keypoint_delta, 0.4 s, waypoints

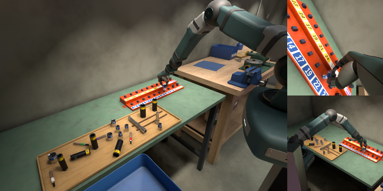R 136 488 1014, 19 96 18, -70 0 71, 14, tips 16 26 124, 15 66 125, 6 45 63. Base. Camera 554, -1 49 87, 100 3 0

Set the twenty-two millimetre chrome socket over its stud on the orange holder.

R499502499492500512512500492t500510498i501490498m500500501 B500500500
